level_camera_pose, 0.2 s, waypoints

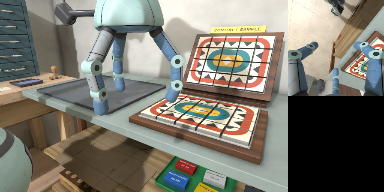R -21 83 265, 1 100 0, 59 0 81, 103, tips 0 -59 147, 51 29 146, -52 29 146. Base. Camera 229, 0 31 95, 100 1 0
R495521316501600500559500581103t500500500i500500500m500500500 B500500500

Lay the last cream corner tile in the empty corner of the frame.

done
